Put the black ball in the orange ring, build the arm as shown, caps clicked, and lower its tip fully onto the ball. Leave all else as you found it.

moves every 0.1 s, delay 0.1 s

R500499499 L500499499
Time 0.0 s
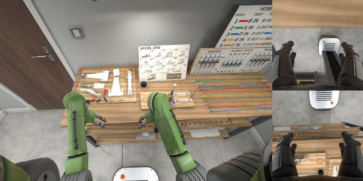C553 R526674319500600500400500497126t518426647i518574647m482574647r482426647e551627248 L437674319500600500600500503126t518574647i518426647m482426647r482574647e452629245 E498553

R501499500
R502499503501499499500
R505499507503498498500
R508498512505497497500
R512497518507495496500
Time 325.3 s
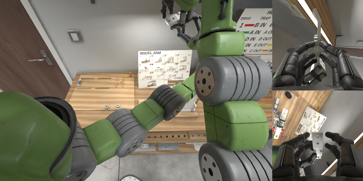C549 R539545389490583555443450565041t519471647i518529647m482529646r482471647e548543294 L554549398442449564449584521010t519511645i518485645m482486645r482512646e528585311 E529549

hold
hold
R500500499
hold
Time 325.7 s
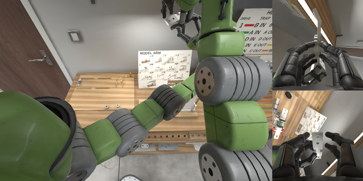C549 R539545389490583555443450565041t519471647i518529647m482529646r482471647e548543295 L554549398442449564449584521010t519511645i518485645m482486645r482512646e528585311 E529549

hold
hold
Rt500506500i500494500m500495500r500505500
Rt500511500i500489500m500489500r500511500
Rt500504499i500494499m500495499r500505499
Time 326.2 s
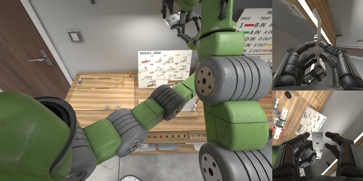C549 R539545389490583555443450565039t519473647i518528647m482528646r482472647e548543295 L554549398442449564449584521010t519511645i518485645m482486645r482512646e528585311 E529549

Rt500515495i500478492m500478492r500522492
Rt499526487i500463480m500463481r500537481
Rt499535481i500454470m500454471r500546471
Ri500455471
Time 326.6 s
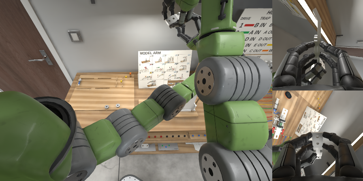C549 R539545389490583555443450565023t518480645i518520645m482520645r482480645e548543295 L554549398442449564449584521010t519511645i518485645m482486645r482512645e528585311 E529549

Rt500533482m500456472
Rr500544472
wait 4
R500499497
hold
R500499497
hold
hold
Lt500484492i500526487m500526486r500475487
Lt500499500i500501500m500501500r500499500
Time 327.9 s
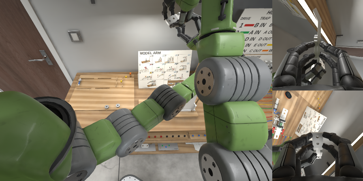C549 R539545389490583555443450565023t518481645i518520645m482520645r482481645e548543295 L554549398442449564449584520010t519511645i518485645m482486645r482512645e528585311 E529549

Lt500501500i500499500m500499500r500501500
Lt500501500i500499500m500499500r500501500
Lt500501499i500499499m500499499r500501499
Lt500502500i500499500m500499500r500502500
Lt500509500i500493500m500493500r500510500
Lt500509501i500492501m500492501
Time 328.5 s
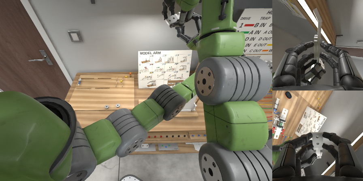C549 R539545389489583555443450565023t518481645i518520645m482520645r482481645e548543295 L554549398442449564449584521017t519515645i518482646m482482646r482515646e528585311 E529549

Li500494501m500495501
Li500498501r500503501
hold
hold
L510509486
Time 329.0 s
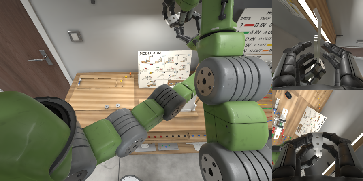C549 R539545389490583555443450565023t518481645i518520645m482520645r482481645e548543295 L554549398442449564449584521032t519523646i518475647m482476647r482524647e528585311 E529549

L518522478498501499500
L510535492491506497500
L495544512484512495500
L479545525481515493500
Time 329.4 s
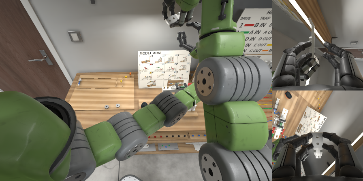C549 R539545389489583555443450565023t518481645i518520645m482520645r482481645e547543295 L558561396445457572453587516032t519523646i518476647m482476647r482524647e529589308 E529549

R496501498500498498500 L466539530480517491500
R493510495500490490500 L455528529480520489500
R490520491500481482500 L447517525482521489500
R489524489499476479500 L441508520485521490500
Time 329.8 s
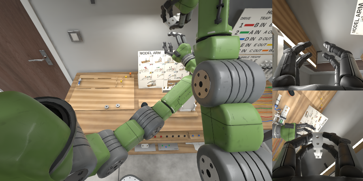C549 R538548387492584554432456558023t518481645i518520645m482520645r482481645e547545295 L543577409464489593468595500032t519523646i518476647m482476647r482524647e512605303 E529549

R490525488498475478500i499455471m499456472r499544472 L438503516487521491500
R491525488498475478500i499455471m499456472r499544472 L437500512488522492500
R492525489497476479500i499455471m499456472r499544472 L438499510489523493500
R492524490496477480500i499455471m499456472r499544472 L441500507490522494500
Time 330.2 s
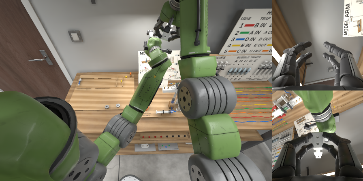C549 R534560383500586551405484528023t518481645i518520645m482520645r482481645e542557295 L517580417496510599479597489032t519523646i518476647m482476647r482524647e488612298 E529549

R493523490496478482500t501532481i499455471m499456472r499544472 L444501505491521494500
R493522490496478483500i499455471m499456472r499544472e490522502 L446504504491522495500e466495506
R494521490495479483500t501532482i499455471m499456472r499544472 L448506502491522497500
R493521491495478483500i499455471m499456472r499544472 L447509501491524498500
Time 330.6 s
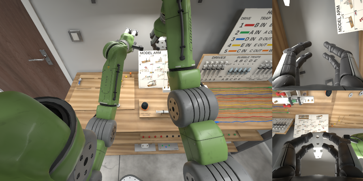C549 R531569380508588547401512494023t519481645i518520645m482520645r482481645e538566295 L493580419529522593483597482032t519523646i518476647m482476647r482524647e470609296 E529549

R491522490494477482500i499455471m499456472r499544473e490513493 L444512501490527498500e461484530
R491525489492475481500i499455471m499456472r499544473e490513492 L441515500488528499500e456478539
R490524489492474481500i499455471m499456472r499544473e490513492 L441515499488527501500e474485526
R491525489491475482500i499455471m499456472r499544472 L452514497491523502500
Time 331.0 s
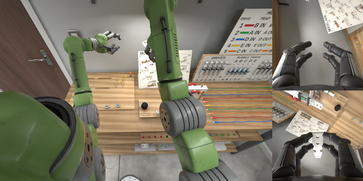C549 R528580376516589543417535458023t519481645i518520645m482520645r482481645e533574292 L470586419561533572477594476032t519523646i518476647m482476647r482524647e454604307 E529549

R492525488491475482500i499455471m499456472r499544472e491513493 L475507498494514501500e479482521
R493525488490474483500i499455471m499456472r499544472
R493525488489474483500i499455471m499456472r499544473
R493524488489474483500i499455471m499456472r499544473 L504498497
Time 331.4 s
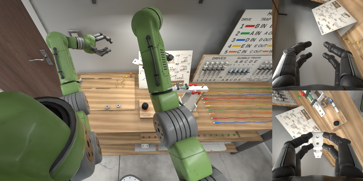C549 R524592371524589538451545425023t519481645i518520645m482520645r482481645e530581288 L461590418572538559473593474032t519523646i518476647m482476647r482524647e444597315 E529549

R491525488488474484500i499455471m499456472r499544472
R489525489488475485500i499455471m499456472r499544472
R490525490487475485500i499455471m499456472r499544472
R491525490486474485500i499455471m499456472r499544472
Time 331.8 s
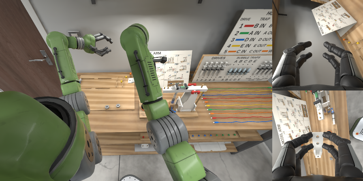C549 R520604367532589533495536407023t519481645i518520645m482520645r482481645e525589287 L461590418571538559472592474032t519523646i518476647m482476647r482524647e444597316 E529549

R491524489486474485500i499455471m499456472r499544472 Le500495500
R492525488486475486500i499455471m499456472r499544472
R492525488485475487500i499455471m499456472r499544472
R493521490486478489500i499455471m499456472r499544472
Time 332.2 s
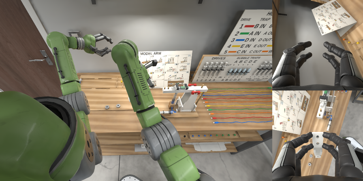C549 R516615363540588528537512408023t519481645i518520645m482520645r482481645e521595284 L461590418571538559472592474032t519523646i518476647m482476647r482524647e444597315 E529549

R496510494493488494500i499455471m499456472r499544472
R499502497498497498500i499455471m499456472r499544472
Ri499455471m499456472r499544472
Ri499455471m499456472r499544472
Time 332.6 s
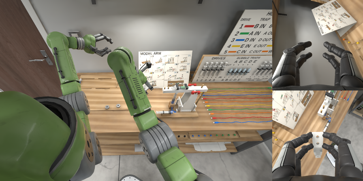C549 R515620362543587525552499414023t519481645i518520645m482520645r482481645e520598283 L461590418571538559472592474032t519523646i518476647m482476647r482524647e444597315 E529549

Ri499455471m499456472r499544472
hold
R501499498 L502498498
L503498498
L502499498
hold
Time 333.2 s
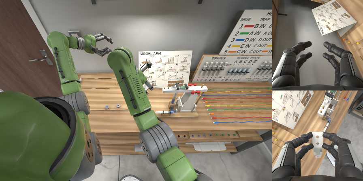C549 R515619362543587525551499414023t519481645i518520645m482520645r482481645e519598283 L461590418571538559472592474032t519523646i518476647m482476647r482524647e444597315 E529549

hold
hold
B500502497
B500508489
B501517477
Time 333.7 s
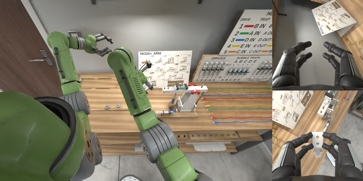C549 R515619362543587525551500414023t519481645i518520645m482520645r482481645e519598283 L461590418571538559472592474032t519523646i518476647m482476647r482524647e444597315 E529549

B502527465
B503535454
B504541445
B505545439
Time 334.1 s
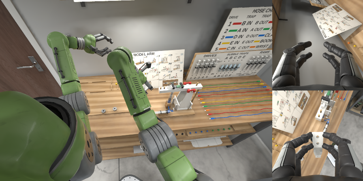C549 R514619362543587525551500414023t519481645i518520645m482520645r482481645e518598285 L461590419571538559472592474032t519523646i518476647m482476647r482524647e443597317 E529549

B505547436
B505548434
B505548435
B505546438
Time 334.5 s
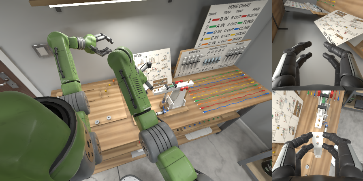C549 R515620362543587525551499414023t519481645i518520645m482520645r482481645e520598283 L462591418571538559472592474032t519523646i518476647m482476647r482524647e445597315 E529549

B504541444
B503535452
B502528462
B502519473
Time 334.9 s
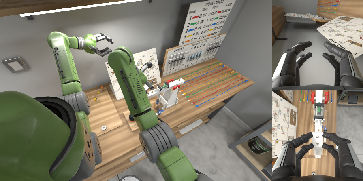C549 R515620362543587525551499414023t519481645i518520645m482520645r482481645e521598282 L462591418571538559472592474032t519523646i518476647m482476647r482524647e445597315 E529549

B501510486
hold
hold
hold
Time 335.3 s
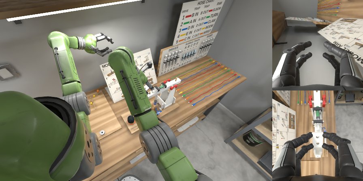C549 R515620361543587525551499414023t519481645i518520645m482520645r482481645e520598282 L462590418571538559472592474032t519523646i518476647m482476647r482524647e445597314 E529549

hold
hold
hold
hold
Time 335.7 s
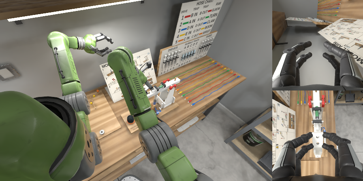C549 R515619362543587525551500414023t519481645i518520645m482520645r482481645e519598284 L461590418571538559472592474032t519523646i518476647m482476647r482524647e444597316 E529549

hold
hold
R501508496
R500517496t499531483i499454470m499456472r499544472
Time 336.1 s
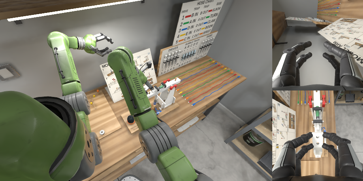C549 R515619362543587525551500414023t519481645i518520645m482520645r482481645e519598283 L461590418571538559472592474032t519523646i518476647m482476647r482524647e444597315 E529549

R500516497
R500509498
R500504498
R501501497
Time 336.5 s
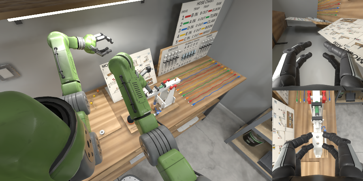C549 R515626361543587525551500414023t518481645i518520645m482520645r482481645e520602282 L461590418571538559472592474032t519523646i518476647m482476647r482524647e444597315 E529549

R501500497
hold
R500499498500501500500
hold
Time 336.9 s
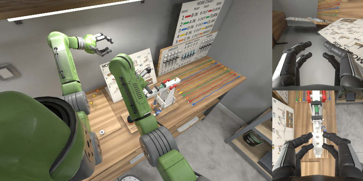C549 R515626361543587525551500414023t518481645i518520645m482520645r482481645e520603282 L461590418571538559472592474032t519523646i518476647m482476647r482524647e444597315 E529549

hold
R501499498
R502501498501499499500
R503503498503499497500
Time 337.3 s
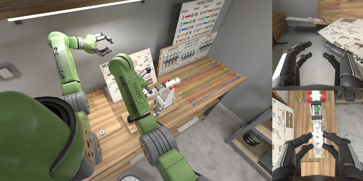C549 R515626361543587525551499414023t518481645i518520645m482520645r482481645e520602282 L461590418571538559472592474032t519523646i518476647m482476647r482524647e444597315 E529549

R503504499503499496500
R502504499503499496500
R501504499502499497500
R501505498t501531483i499455470m499455471r499544472
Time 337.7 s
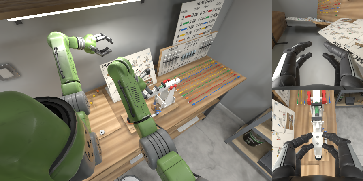C549 R516628362547583529552500415023t518481645i518520645m482520645r482481645e519606280 L461590418571538559472592474032t519523646i518476647m482476647r482524647e444597315 E529549

R502504499i499455470m499455471r499544472
R503503499i499455470m499456471r499544472
R504500500i499455470m499456471r499544472
R504499500499500502500i499455471m499456472r499544473
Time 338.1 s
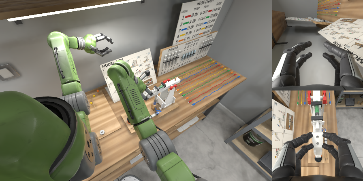C549 R516630362548583529552500415023t519481645i518520645m482520645r482481645e520607280 L461590418571538559472592474032t519523646i518476647m482476647r482524647e444597315 E529549

R504499500497500505500i499454471m499456472r499544473
R504500500495500509500i499454470m499456471r499544472
R504500500493500513500i499454470m499456471r499544472
R504499500492500514500i499454470m499456471r499544472
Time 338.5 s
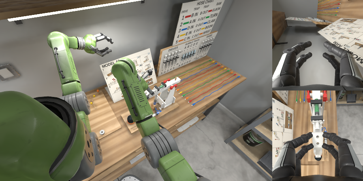C549 R517631363542587526552500415023t519481645i518520645m482520645r482481645e522605282 L461590418571538559472592474032t519523646i518476647m482476647r482524647e444597316 E529549

R504499500491500514500i499455470m499456471r499544472
R503500500491500514500i499454470m499456471r499544472
R502500499492500514500i499454470m499456471r499544472
R501499499493500513500i499454470m499456472r499544472
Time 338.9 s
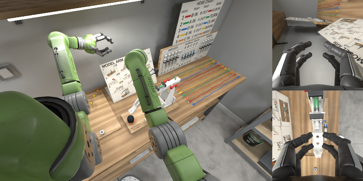C549 R518631363523596514552500415023t519481645i518520645m482520645r482481645e528599286 L461590418571538559472592474032t519523646i518476647m482476647r482524647e444597315 E529549

R501500498493500512500
R502500498494500511500
R502501498495500509500
R501502498496500507500
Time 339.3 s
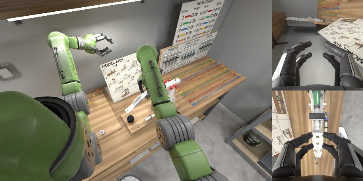C549 R518632363505600503553500415023t519481645i518520645m482520645r482481645e533594289 L461590418571538559472592474032t519523646i518476647m482476647r482524647e444597315 E529549

R501502498497500504500
R501500498499500502500
hold
hold
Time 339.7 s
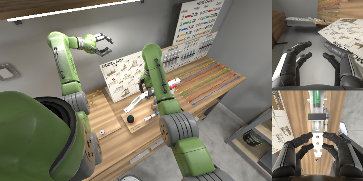C549 R518633363498600499553500415023t519481645i518520645m482520645r482481645e535592291 L461590418571538559472592474032t519523646i518476647m482476647r482524647e444597315 E529549

hold
R501502497
R501504496500501501500
R501503497
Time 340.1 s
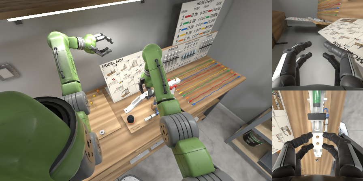C549 R518634363498600499552500415023t519481645i518520645m482520645r482481645e536593291 L461590418571538559472592474032t519523646i518476647m482476647r482524647e444597315 E529549

hold
hold
Rt500524489i499463480m499464481r499535481
Rt500509498i500486496m500487496r500513496
Rt500499500i500500501m500500501r500500501
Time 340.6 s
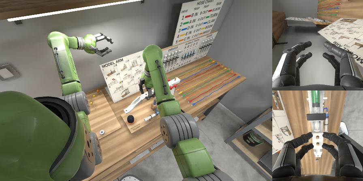C549 R518634363497600499552500414023t519481645i518520645m482520645r482481645e536593291 L461590418571538559472592474032t519523646i518476647m482476647r482524647e444597315 E529549

Ri500501500m500501500r500499500
Rt500499499i500501499m500501499r500499499
Rt500499499i500502499m500501499r500499499
Rt500498500m500502500
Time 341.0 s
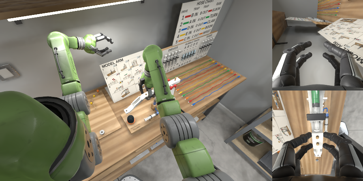C549 R518634363497600499552500414028t519478645i518522646m482522645r482478646e536593291 L461590418571538559472592474032t519523646i518476647m482476647r482524647e444597315 E529549

Ri500502500m500502500r500499500
Ri500501500m500501500
Rt500501500
Rt500501500r500499500
Rt500499501i500502501m500502501r500498501
Rt500497501r500497501
